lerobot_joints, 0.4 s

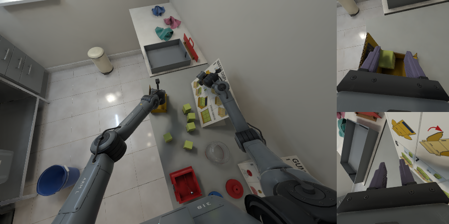R joints 24 28 -8 78 -21 -53 -90, 689 -416 949, 68 -18 -71, -66 -56 -50, 32. L joints 59 -7 -84 41 -17 -44 -105, 705 -82 904, 72 -6 -69, -29 -93 -22, 58. Torso joints 667. Base. Camera 216 -18 1616, 38 -12 -92, -30 -95 0
{"right_j1.pos": 23.6, "right_j2.pos": 27.6, "right_j3.pos": -8.4, "right_j4.pos": 77.6, "right_j5.pos": -21.2, "right_j6.pos": -53.0, "right_j7.pos": -89.7, "right_grip.pos": 34, "left_j1.pos": 59.2, "left_j2.pos": -6.7, "left_j3.pos": -83.6, "left_j4.pos": 40.9, "left_j5.pos": -17.3, "left_j6.pos": -44.0, "left_j7.pos": -104.6, "left_grip.pos": 62, "t1.pos": 666.6, "forward.pos": 0.0, "left.pos": 0.0, "turn_left.pos": 0.0}

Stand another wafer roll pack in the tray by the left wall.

{"right_j1.pos": 23.6, "right_j2.pos": 27.6, "right_j3.pos": -8.4, "right_j4.pos": 77.6, "right_j5.pos": -21.2, "right_j6.pos": -53.0, "right_j7.pos": -89.8, "right_grip.pos": 34, "left_j1.pos": 53.1, "left_j2.pos": 3.7, "left_j3.pos": -82.2, "left_j4.pos": 69.3, "left_j5.pos": -18.3, "left_j6.pos": -64.4, "left_j7.pos": -95.4, "left_grip.pos": 72, "t1.pos": 666.6, "forward.pos": -0.1, "left.pos": 0.0, "turn_left.pos": 0.0}
